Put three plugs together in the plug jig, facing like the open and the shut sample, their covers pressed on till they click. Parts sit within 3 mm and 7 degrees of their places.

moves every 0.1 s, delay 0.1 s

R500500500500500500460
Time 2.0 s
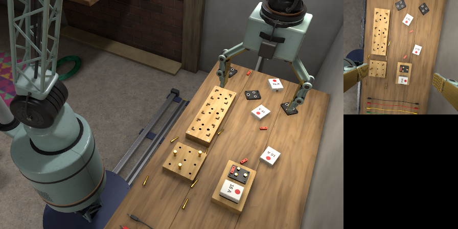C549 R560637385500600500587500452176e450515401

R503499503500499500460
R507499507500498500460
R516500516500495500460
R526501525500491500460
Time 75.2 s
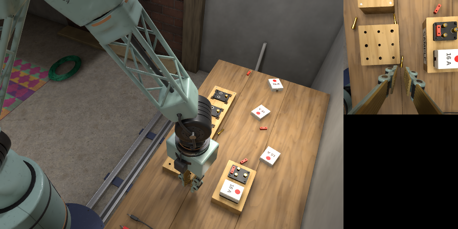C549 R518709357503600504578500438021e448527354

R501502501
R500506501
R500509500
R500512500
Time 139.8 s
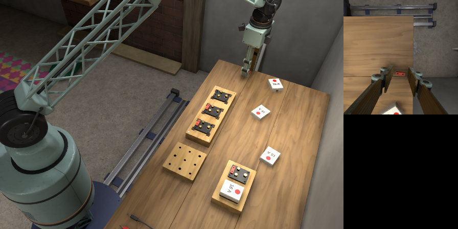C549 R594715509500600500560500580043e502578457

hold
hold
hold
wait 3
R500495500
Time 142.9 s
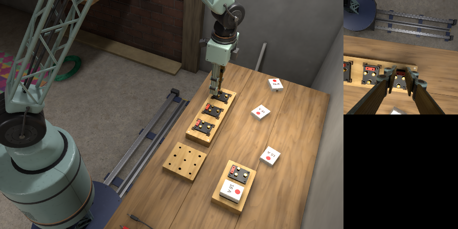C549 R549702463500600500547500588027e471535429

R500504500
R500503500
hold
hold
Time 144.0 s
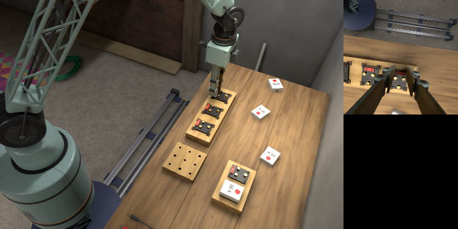C549 R549703463500600500547500588035e471536429

R500494500500501500500
R502487497500503500500
R509482485500511500500
R518483471500520500534
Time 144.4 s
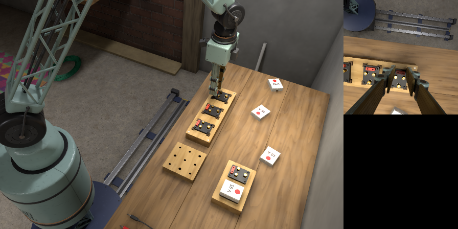C549 R549700462501600500550500586035e470534427

R526487456500529500500
R531490446500536501500
R534494442500539500500
R535498441499540500500
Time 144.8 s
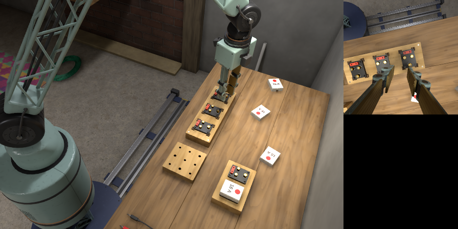C549 R561694442500600501584500555055e475535415

R535501441498540500500
R535504441498540499500
R534506441498540499500
R534510442498539499500
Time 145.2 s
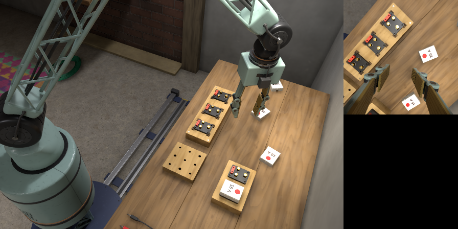C549 R576694418499600501600501497069e484540402

R534515444498538499500
R530519449498535499500
R524522460498527499500
R517524472498519498500
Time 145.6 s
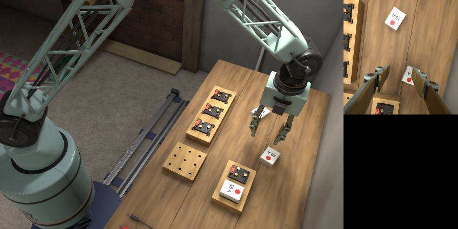C549 R590701394498600501584502446069e496550391

R509520485498510498500
R503515494498504498500
R501508500
hold
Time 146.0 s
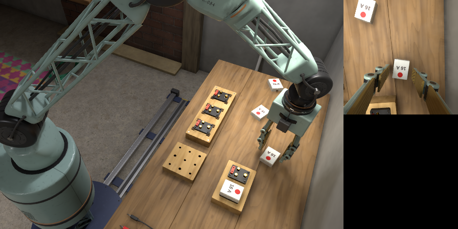C549 R593709389499600501575501434069e499553389

hold
R500506500
R500512500
R500514501
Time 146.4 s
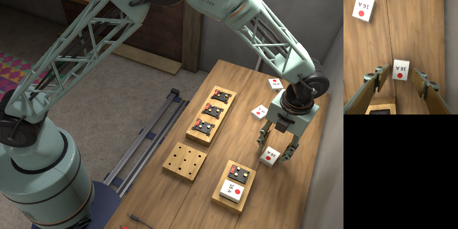C549 R593709389500600500576500435069e499553389

R500511501
R500506500
hold
hold
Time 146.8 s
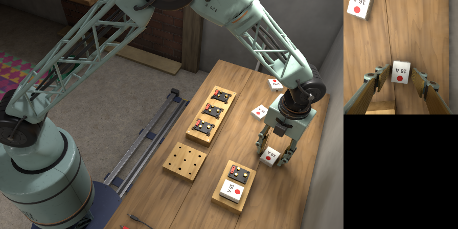C549 R593714389500600500576500435069e501555389

R500500500500500500471
hold
hold
hold
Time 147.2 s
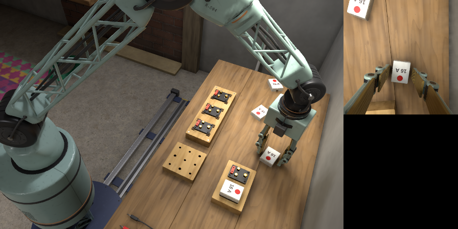C549 R593714389500600500576500435063e501555389

hold
hold
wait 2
R499493500500499500500
R497485501500497500500
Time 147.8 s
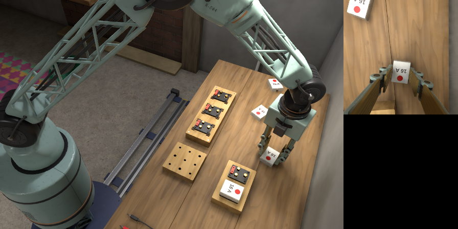C549 R593714389500600500576500435049e501555389

R489472506500491500500
R479465511500482500500
R466465516500472500500
R458472520500465501500
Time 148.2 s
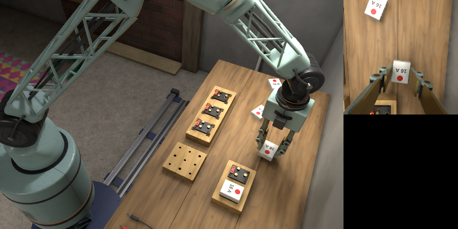C549 R587702392502600500587498451049e489544392

R455480522499462502500
R454485523499461503500
R454491523500460503500
R454494522501460503500
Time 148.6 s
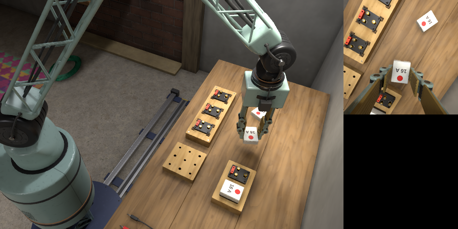C549 R567694401502600499600498506049e474532397

R454497522501461502500
R455500522500462502500
R456503521500463502500
R460506519500465503500
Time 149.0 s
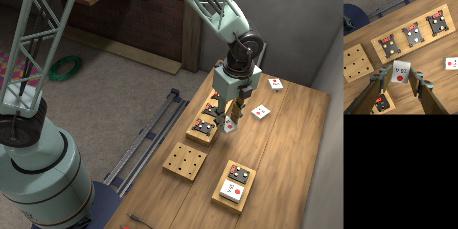C549 R550693409503600499584498554049e464526400

R466508516500471503500
R474511513501478502500
R484511508501486502500
R492510504501493501500
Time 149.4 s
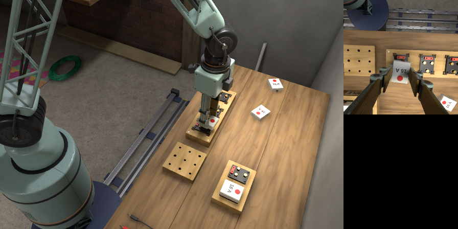C549 R535696417501600499550500586049e457523404

R497506501500497501500
hold
R500500500
hold
